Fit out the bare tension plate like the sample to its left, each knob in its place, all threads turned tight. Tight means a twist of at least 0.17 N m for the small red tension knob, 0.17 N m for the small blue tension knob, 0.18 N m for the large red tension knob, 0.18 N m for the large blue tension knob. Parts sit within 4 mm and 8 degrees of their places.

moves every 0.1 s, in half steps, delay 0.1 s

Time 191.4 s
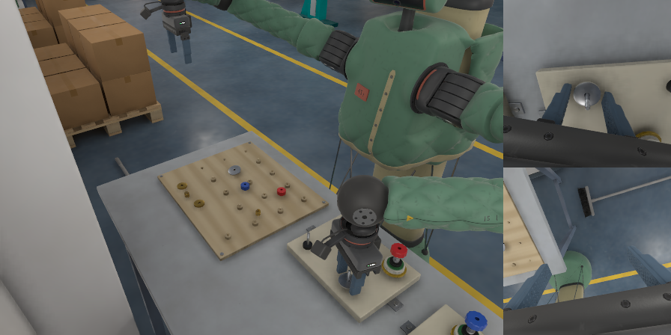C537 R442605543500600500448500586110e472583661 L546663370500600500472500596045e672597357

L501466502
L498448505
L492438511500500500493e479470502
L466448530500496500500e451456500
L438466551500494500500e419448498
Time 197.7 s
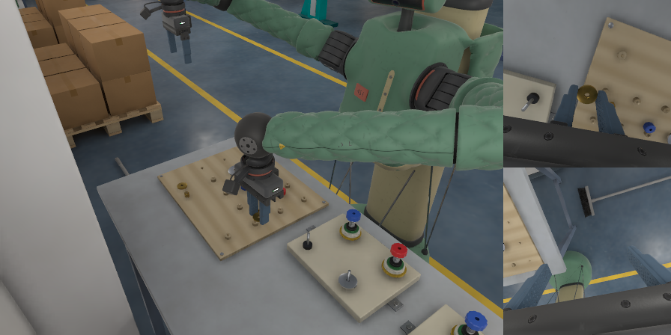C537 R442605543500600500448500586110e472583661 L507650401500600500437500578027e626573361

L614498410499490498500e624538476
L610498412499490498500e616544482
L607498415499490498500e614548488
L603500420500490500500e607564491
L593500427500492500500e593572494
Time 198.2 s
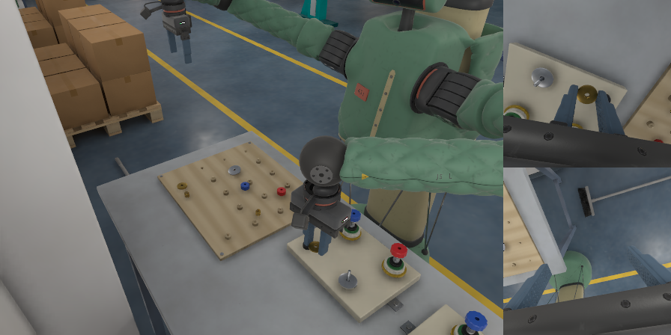C537 R442605543500600500448500586110e472583661 L536650378499600500430499571027e661586357

L571500445499494498500
L545498464499496498500
L518496487
hold
hold
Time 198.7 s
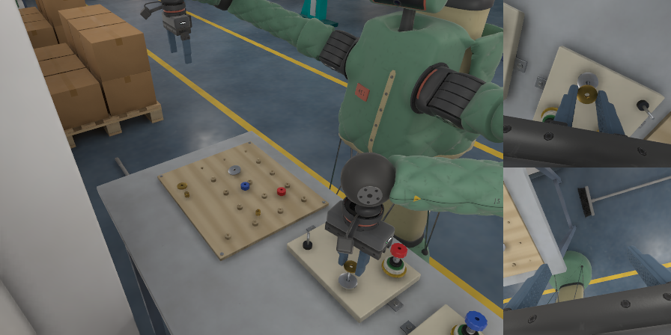C537 R442605543500600500448500586110e472583661 L546651369500600500428500569027e673594357

hold
hold
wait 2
L500496504
hold
hold
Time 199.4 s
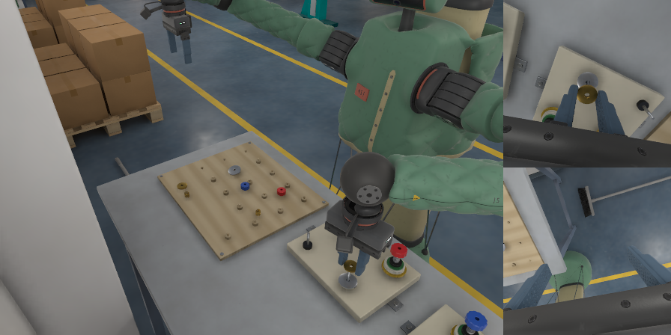C537 R442605542500600500448500585110e472583661 L546651370500600500428500569027e672594357

hold
L501508502
L503518501500502500500
L504528503500516500500
L502530504500534500500
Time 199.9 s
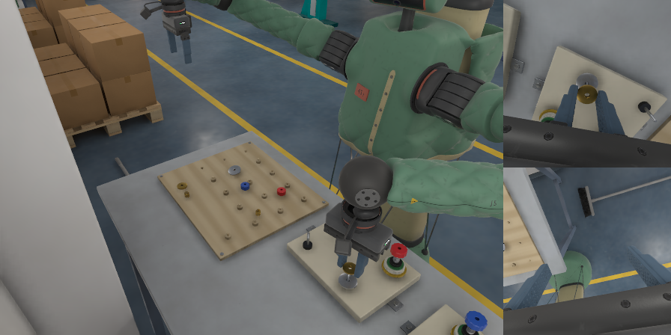C537 R442605543500600500448500586110e472583661 L546655370500600500431500572027e672596357

L501524502500564500500e489504496
L501512502500582500500e487500497
L501502502500560500500
L501498502
hold
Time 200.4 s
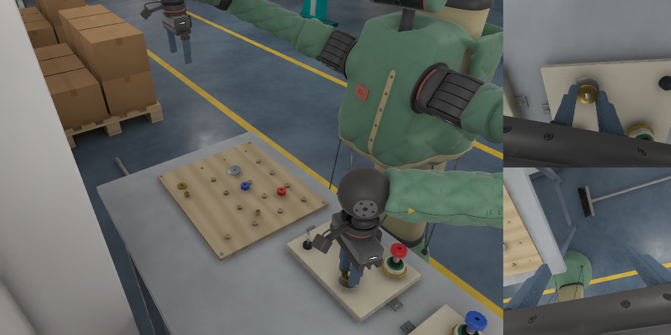C537 R442605543500600500448500586110e472583661 L546659370500600500472500596027e672597357

hold
L501508502
L501518502
L501516502
hold
hold
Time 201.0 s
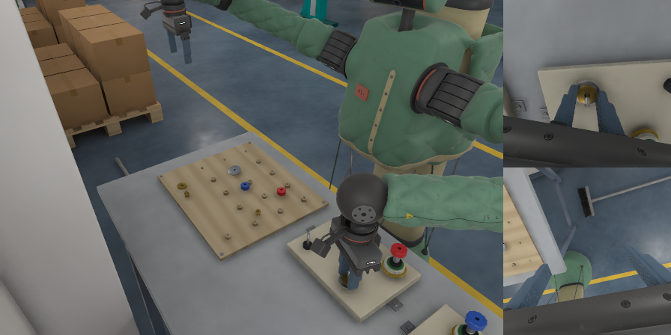C537 R442605543500600500448500586110e472583661 L546662370500600500472500596027e672598356

hold
L503498501500500500510
L503498501500500500509
hold
hold
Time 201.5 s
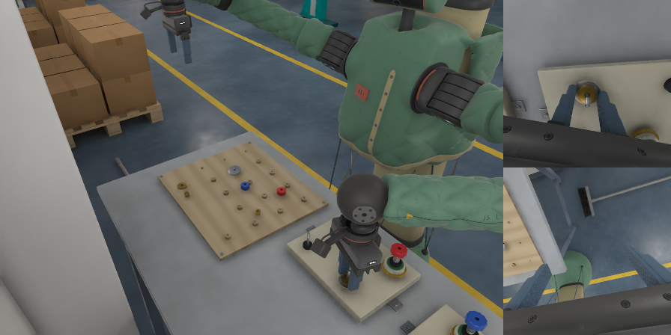C537 R442605543500600500448500586110e472583661 L546661370500600500472500596037e672598356

hold
L501496502500500500497
L501496502500500500509
L501496502500500500490
hold
hold
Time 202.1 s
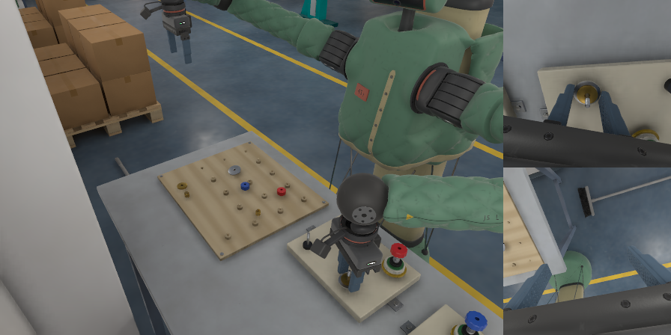C537 R442605543500600500448500586110e472583661 L546661370500600501472499596027e672598356

L501500502498502501509
L501498502
hold
hold
hold
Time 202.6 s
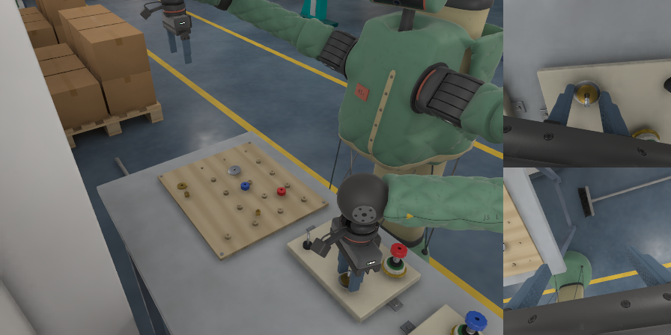C537 R442605543500600500448500586110e472583661 L546662370500600500472500596036e672598356

L501482502
L501464502500498500487
L496448509
L487442522e473470500
L462454550500494500500e444456499
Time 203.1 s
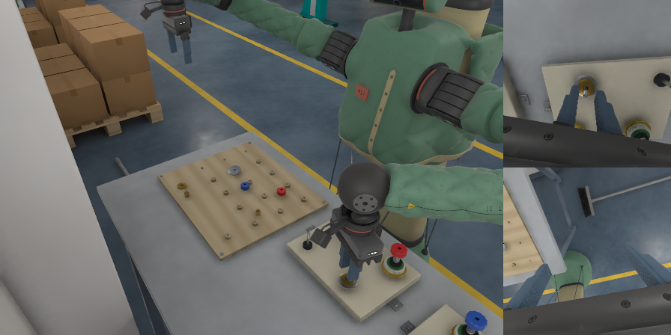C537 R442605542500600500448500586110e472583661 L545653372500600500472500596023e671595357

L438472578500490500500e416448497
L423490597500488500500e392448498
L418496605500486500500e380452502
L419500607500486500500e377452508
L421504606501486502500e373458514
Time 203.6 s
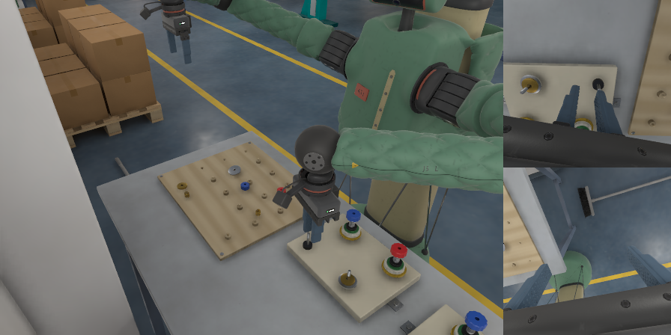C537 R442605543500600500448500585110e472583661 L526650395501600500461500592023e646582357

L418512605501486502500e367464520
L419526603501486502500e364474523
L427534595501488502500e372484526
L436532586501488502500e385492526
L453524563e411500522
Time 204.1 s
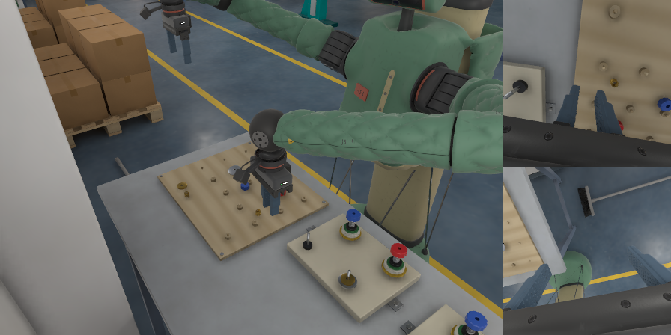C537 R442605543500600500448500585110e472583661 L505657421500600500450500587023e615574363

L471514537501494502500
L489506514
hold
hold
hold
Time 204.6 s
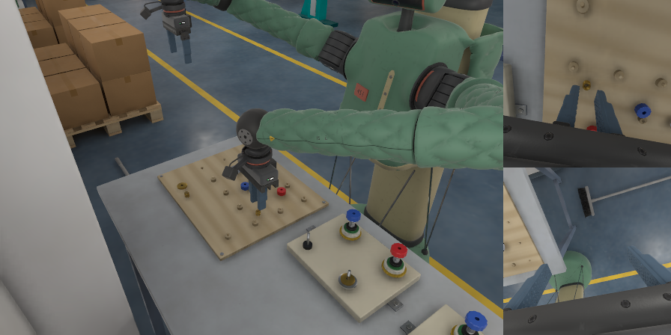C537 R442605543500600500448500585110e472583661 L501659426500600500448500585023e608574365

hold
hold
hold
L504498498
hold
L504498498
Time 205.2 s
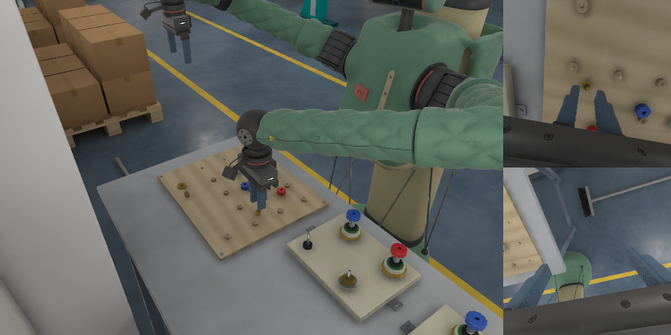C537 R442605543500600500448500586110e472583661 L501659426500600500448500585023e608574365

hold
hold
L502512499
L501528497
L501534497
L502530499
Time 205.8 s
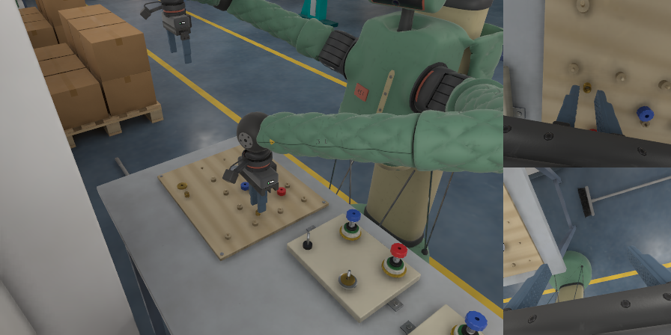C537 R442605543500600500448500586110e472583661 L501663426500600500448500585023e607577364

L503516501
L503504501500500500500
L502496499
L502496499500500500486
hold
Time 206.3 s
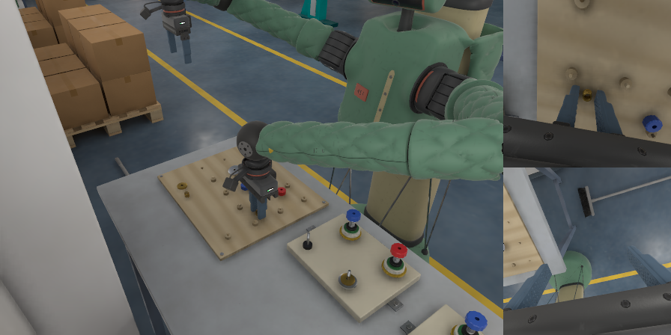C537 R442605543500600500448500586110e472583661 L501667426500600500448500585023e607578364

hold
hold
hold
hold
L504482498e494492505
L504464498
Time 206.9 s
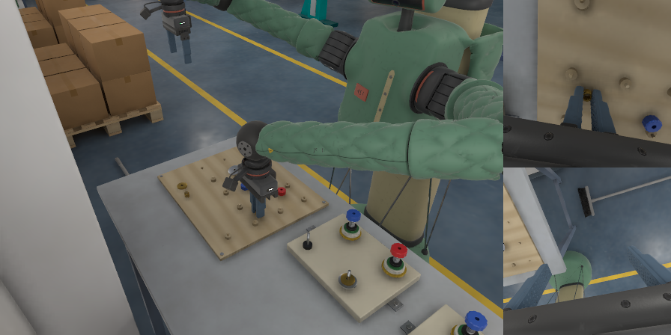C537 R442605543500600500448500586110e472583661 L501666426500600500448500585012e607577364

L509438491
L519424479
L542430450e559490488
L565454425e586504480
L579476407e601522474
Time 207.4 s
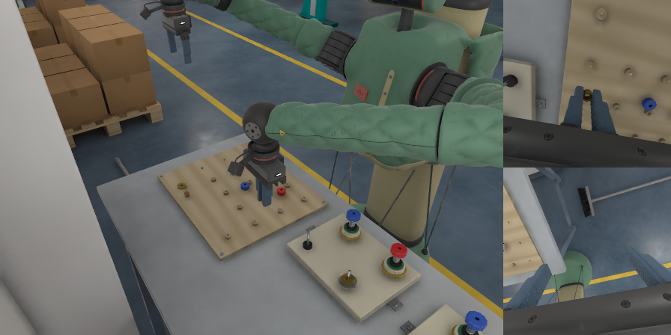C537 R442605543500600500448500585110e472583661 L509650417500600500448500585012e622573362

L583490398e606536474
L586498395e606542479
L585498397e604544484
L586498395e604546488
L583498398e599546493
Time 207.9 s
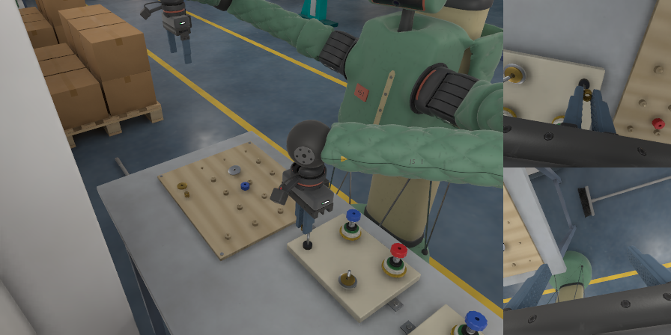C537 R442605543500600500448500586110e472583661 L530650389500600500448499585012e653584357

L580500404e586544497
L570500416e572540500
L551500437e546528502
L532500462
L514498484
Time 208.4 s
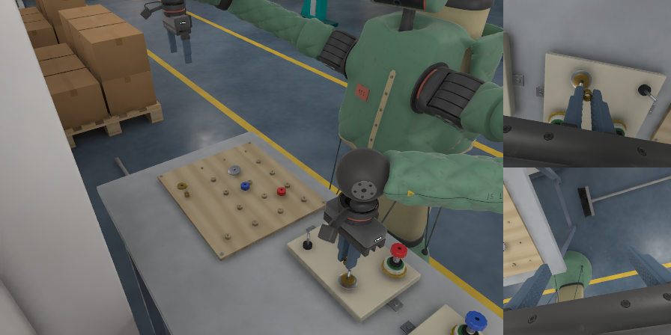C537 R442605543500600500448500586110e472583661 L546650370500600501448499585012e672594357

hold
hold
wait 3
L500496504
hold
hold
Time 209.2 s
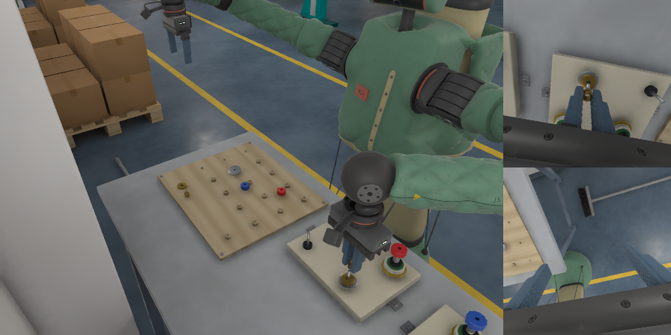C537 R442605542500600500448500585110e472583661 L546650370500600500448500585012e672594357

L501496502
hold
L501498502
L501508502
L503518501
L503528501
L501534502
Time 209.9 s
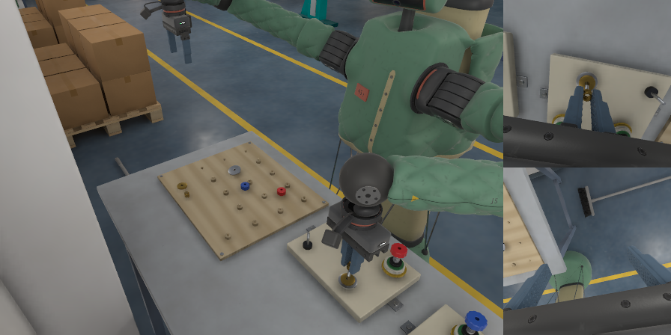C537 R442605543500600500448500586110e472583661 L546653370500600500448500585012e672595357

L501532502
L501522502
L502510504
hold
L501498502
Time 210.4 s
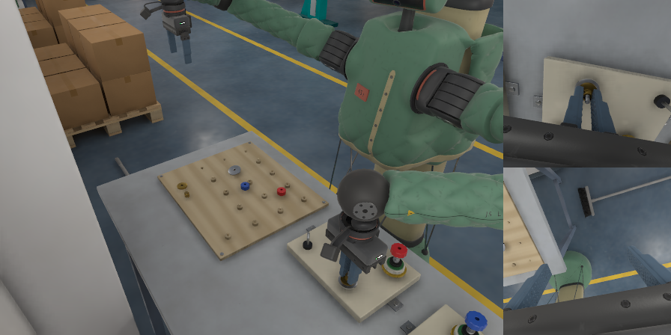C537 R442605543500600500448500586110e472583661 L546659370500600500448500585012e672597357

hold
L501498502500500500510
L501498502500500500508
hold
hold
hold
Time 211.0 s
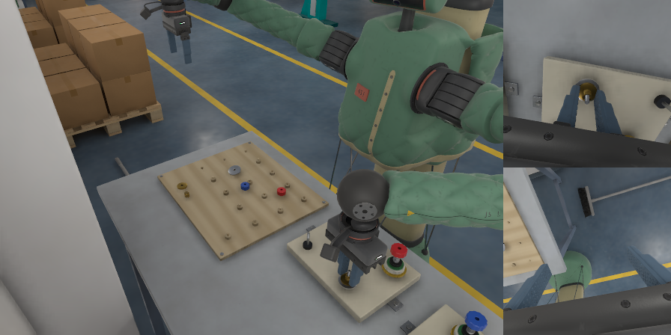C537 R442605543500600500448500586110e472583661 L546660370500600500448500585020e672597357

hold
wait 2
L503480501
L500462504500500500513e489482501
L493450521e480472501
L485452546e469466500
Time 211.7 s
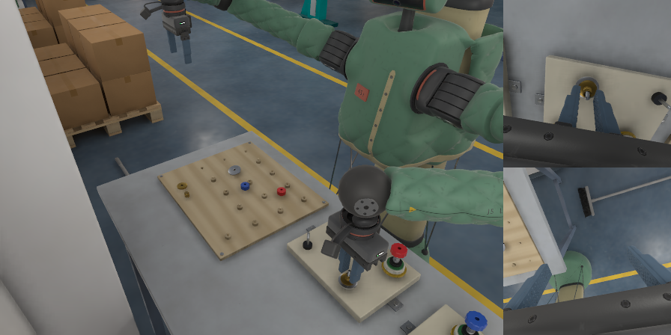C537 R442605542500600500448500586110e472583661 L546655370500600500448500585033e671594357

L470468584e445462498
L457484615e420456497
L451496630e405454498
L451500634e394452503
L451506634e387454507
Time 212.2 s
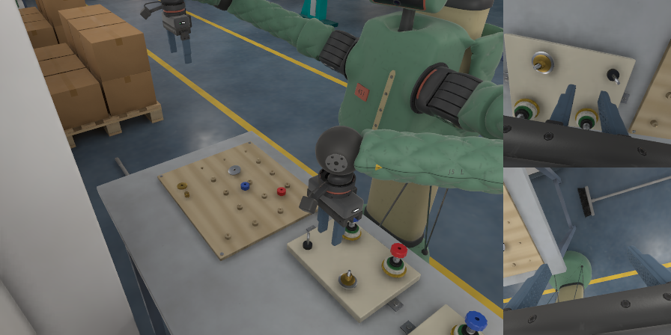C537 R442605543500600500448500586110e472583661 L536650396500600500448500585033e654583357

L450510637e378456511
L452520631e375458518
L452528629e368466523
L453528622e370476527
L460526612e378482529
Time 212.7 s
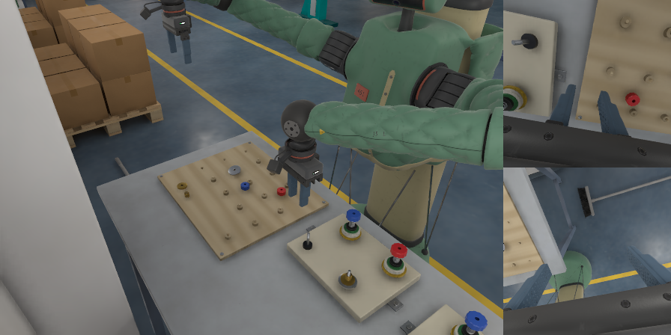C537 R442605543500600500448500586110e472583661 L523655430501600500448501585033e623572362

L472520583
L483510551
L493502521
L499500507
hold
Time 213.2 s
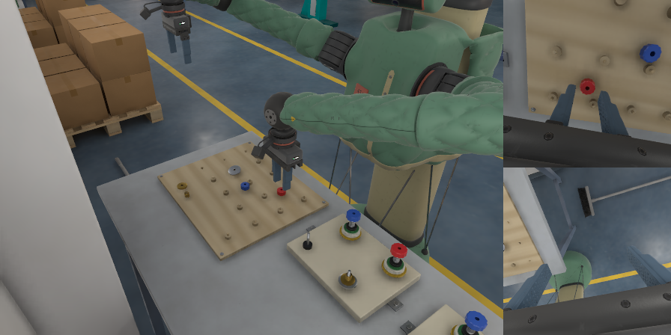C537 R442605543500600500448500585110e472583661 L517659446500600500448500585033e609570366

hold
hold
hold
L504498498
L503498496
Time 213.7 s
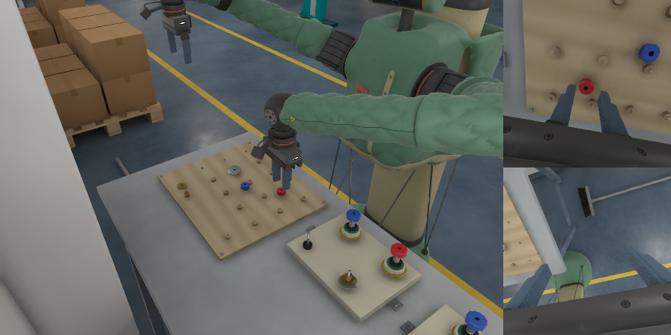C537 R442605543500600500448500586110e472583661 L517659446500600500448500585033e609571366

hold
L504498498
hold
hold
L502514499
L502530499
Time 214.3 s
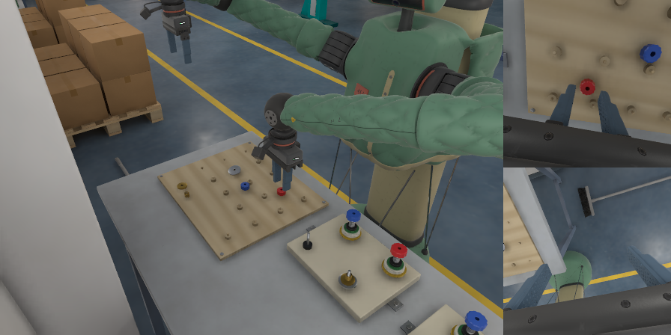C537 R442605543500600500448500586110e472583661 L517659445500600500448500585033e610571366

L503536501
L503528501e482512500
L504516498
L504504498
hold
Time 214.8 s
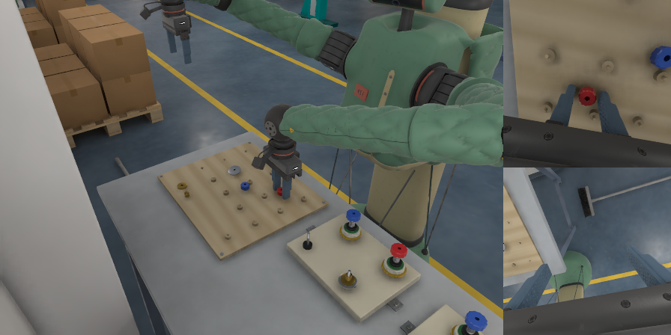C537 R442605543500600500448500585110e472583661 L517667445500600500448500585033e608574365

L503498501500500500479
hold
hold
hold
hold
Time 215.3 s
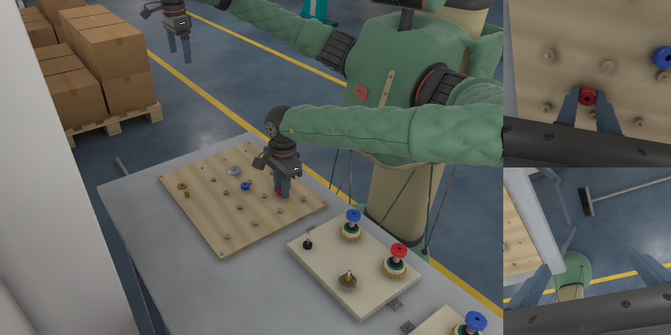C537 R442605543500600500448500586110e472583661 L517667445500600500448500585023e607574365

hold
L502484499
L502466499
L504440491
L512422479500496500500e534476501
L522422449500476500500e560478495
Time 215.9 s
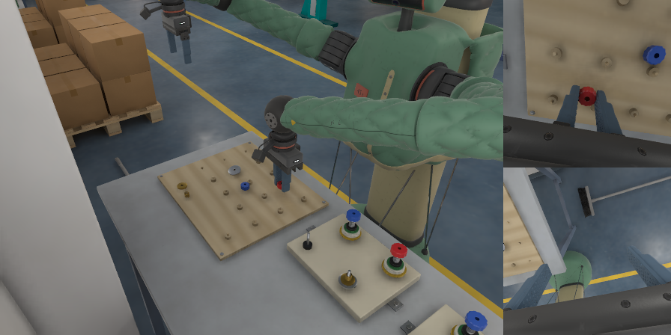C537 R442605543500600500448500585110e472583661 L518656443500600500447500585023e613570365

L534442420500452500500e582494486
L542466396500438500500e596514477
L547480383500436500500e600524477
L548486380500436500500e598528480
L548488382497436499500e593532485
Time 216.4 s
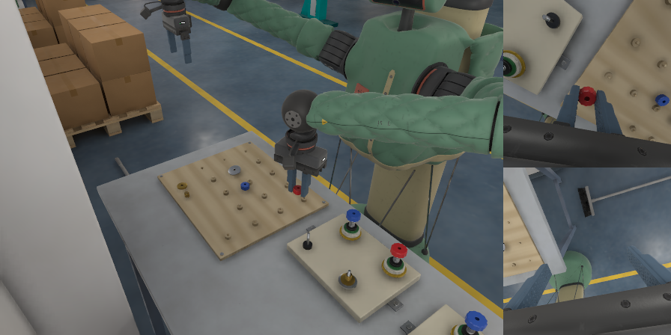C537 R442605543500600500448500586110e472583661 L528647417500600501412499548023e640572360

L548488382497436499500e586536488
L549488379499434498500e583534492
L548486380500436500500e574544492
L547488383498436501500e564560490
L544490391497442499500e555552493
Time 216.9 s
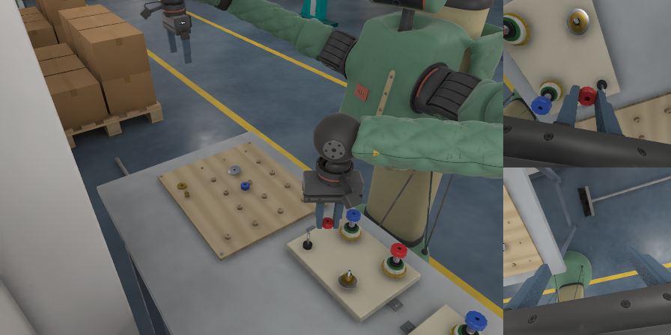C537 R442605543500600500448500586110e472583661 L540644386500600501400500491023e664585358

L538490405497448499500e544532498
L527490433498464501500e525516501
L516492461500478500500
L507494483499488498500
hold
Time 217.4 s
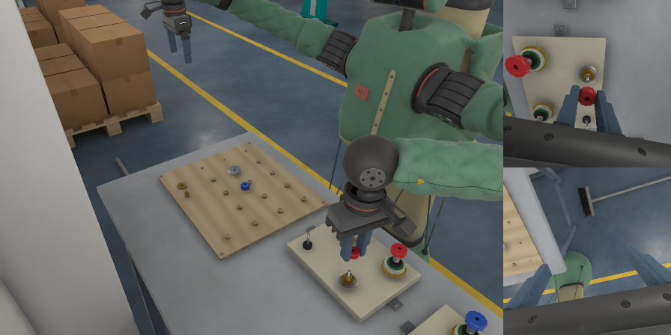C537 R442605543500600500448500586110e472583661 L547643370500600501408500462023e673590358

L501496502498500501500
L501496502
L501500502
L501516502
L501534502
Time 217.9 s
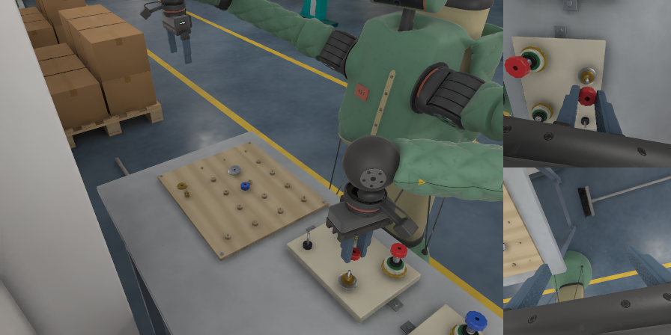C537 R442605543500600500448500585110e472583661 L547644370500600500408500462023e673591358

L501544502
L502542504500494500500
L501528502500456500500e487500497
L501514502500416500500e488492499
L501506502500394500500e487490500
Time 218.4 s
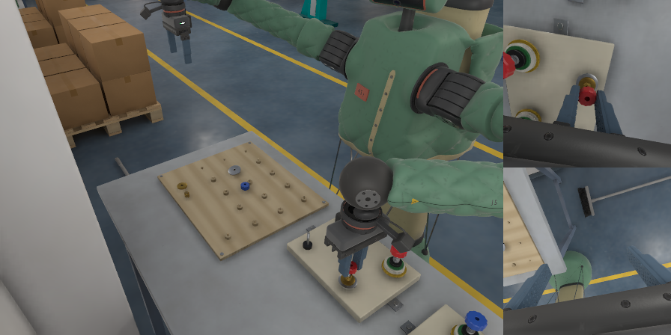C537 R442605542500600500448500586110e472583661 L546653370500600500423500436023e672593357

L501508502500398500500
L500510500500432500500
L500506500
hold
L502500499
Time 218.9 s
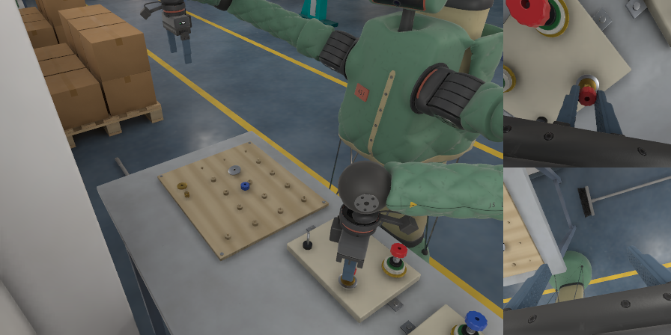C537 R442605543500600500448500586110e472583661 L546655370500600500462500407023e672593357

hold
hold
L502500499498546501500
L503500501498592501500
L503500501500612500500
L503500501500614500500e489504496
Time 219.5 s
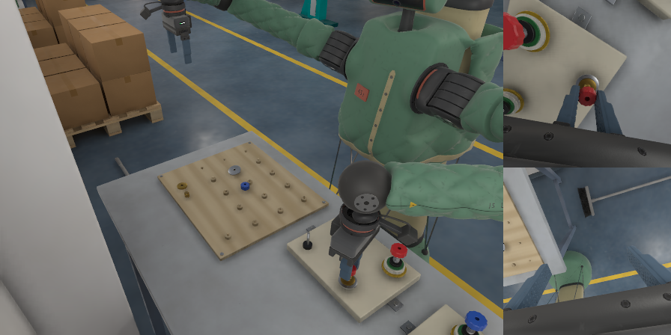C537 R442605543500600500448500586110e472583661 L546655370500600500422500438023e672595357

L502500499500614500500
L502500499500614500500e492500497
L502500499500614500500
L502500499500616500500e492502497
L502500499501614502500
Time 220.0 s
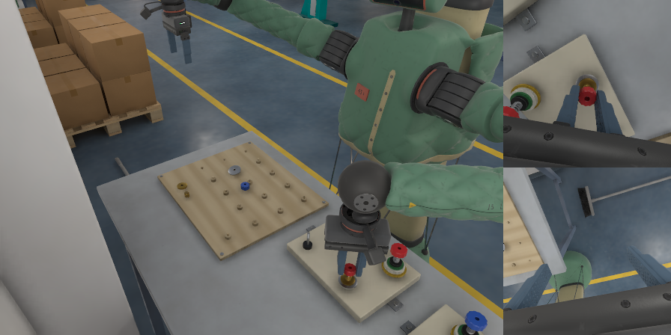C537 R442605543500600500448500586110e472583661 L546655370501600500403501524023e672596357

L502500499501616502500e495502498
L502500499500616500500
L502500499500614500500
L502500499500614500500e492502497
L502500499500616500500
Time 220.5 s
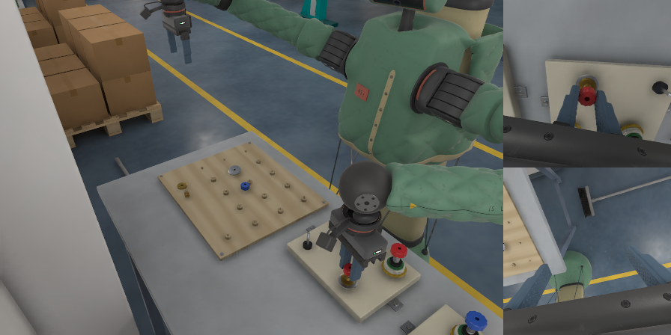C537 R442605543500600500448500586110e472583661 L546655370500600500480500598023e672598357

L502500499500614500500e490500498
L502500499500614500500
L502500499500616500500e490500498
L502500499500616500500
L502500499500614500500
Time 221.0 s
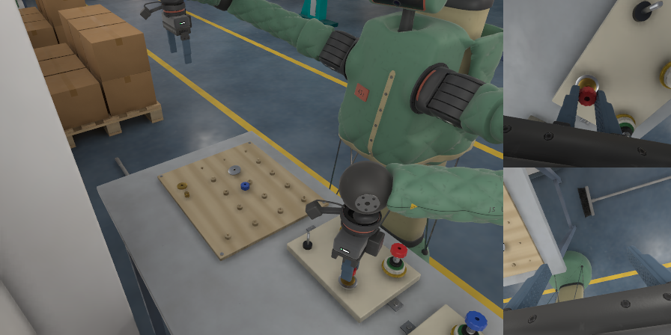C537 R442605543500600500448500586110e472583661 L546655370500600500572500569023e672598356

L502500499500616500500e487500497
L502500499500616500500
L502500499500616500500
L502500499500616500500e487504497
L502500499500618500500
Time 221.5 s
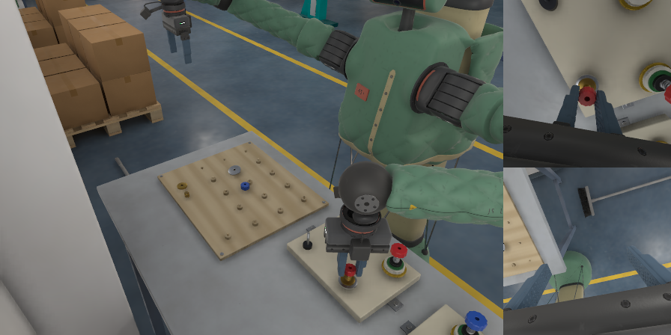C537 R442605543500600500448500586110e472583661 L546655370500600500597500475023e672600356

L502500499500616500500e490498498
L502500499500616500500
L503500501500614500500e490498498
L503500501500614500500
L503500501500594500500
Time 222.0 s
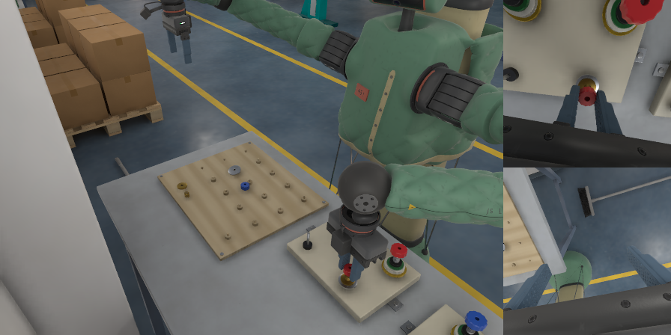C537 R442605543500600500448500586110e472583661 L546656370500600500538500408023e672600356

L502500499500552500500
hold
hold
hold
L502500499500502500510
L502500499500502500509
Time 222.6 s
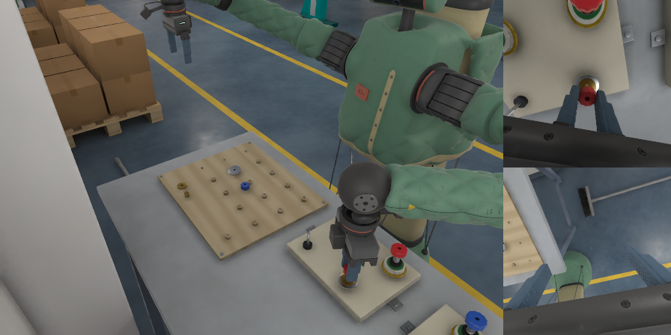C537 R442605543500600500448500586110e472583661 L546656370500600500507500400023e672601356

hold
hold
L504496503501480502500
L504494503501436502500e491494500
L504494503500402500500
